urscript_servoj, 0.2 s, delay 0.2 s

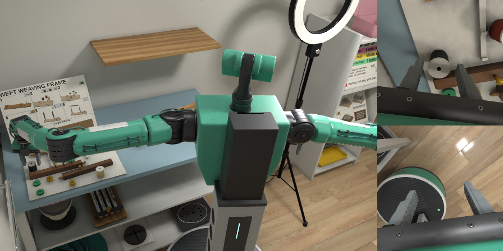R joints 0 80 -24 136 -115 81 -120, 336 -372 7, 0 0 -100, -16 -99 0, 76. L joints 84 112 -102 74 98 -73 -39, 208 869 57, 1 0 -100, 0 -100 0, 52. Torso joints 577. Base. Camera -1032 308 1151, 81 -9 -58, -7 -100 5
servoj([0.0044, 1.3919, -0.4237, 2.3822, -2.0055, 1.4214, -2.0940]) # right
rq_move(79) # right
servoj([1.4602, 1.9483, -1.7754, 1.2913, 1.7027, -1.2791, -0.6829]) # left
rq_move(134) # left
set_torso([0.577])
set_base([0.000, 0.000, 0.0000])

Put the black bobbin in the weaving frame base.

servoj([0.0039, 1.3935, -0.4231, 2.3827, -2.0045, 1.4206, -2.0938]) # right
servoj([1.4900, 1.9225, -1.8823, 1.2612, 1.7268, -1.2019, -0.6972]) # left
